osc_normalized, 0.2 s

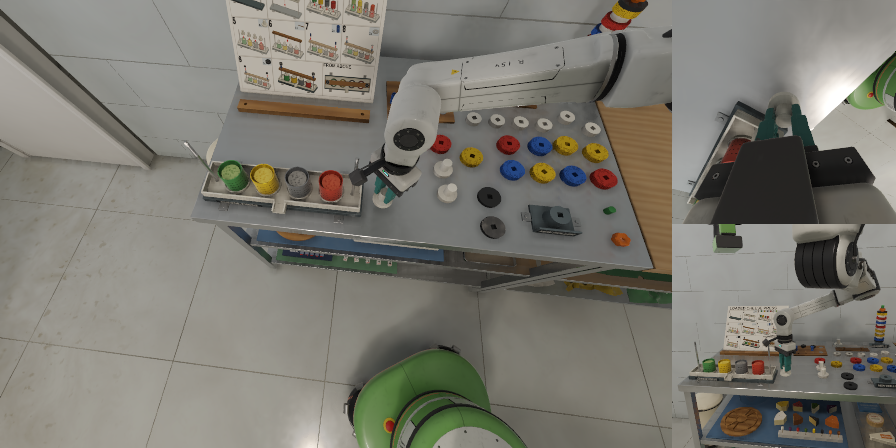R 703 -49 64, 0 0 -100, -97 -25 0, 23. Base. Head -24 69. Camera 493 172 582, 33 -15 -93, -41 -91 0

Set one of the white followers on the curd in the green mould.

[0.208, 0.009, 0.138, 0.000, -0.002, -0.036, 0.69, 0.000, 0.000, 0.000, 0.000, 0.000]
